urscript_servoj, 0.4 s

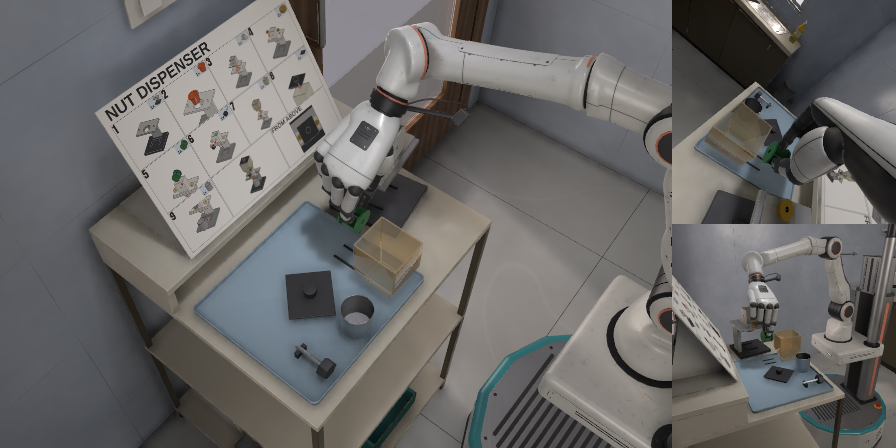R joints -9 15 88 17 85 -122, 587 236 137, 9 6 -99, -6 100 6, 5, tips 21 47 176, 22 84 178, 10 63 90, -14 60 80, -31 59 73. Torso joints 325. Camera 114 838 1138, 38 -45 -81, -76 -65 0
servoj([-0.1625, 0.2653, 1.5337, 0.2993, 1.4907, -2.1338])
rq_move(245)
set_thumb([0.021, 0.047, 0.176])
set_index([0.022, 0.084, 0.178])
set_middle([0.010, 0.063, 0.090])
set_ring([-0.014, 0.060, 0.080])
set_little([-0.031, 0.059, 0.073])
set_torso([0.325])

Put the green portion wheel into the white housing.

servoj([-0.0820, 0.3093, 1.2516, 0.1139, 1.8502, -2.2291])
rq_move(255)
set_thumb([0.022, 0.059, 0.173])
set_index([0.024, 0.073, 0.174])
set_middle([0.010, 0.064, 0.089])
set_ring([-0.015, 0.060, 0.080])
set_little([-0.030, 0.059, 0.073])
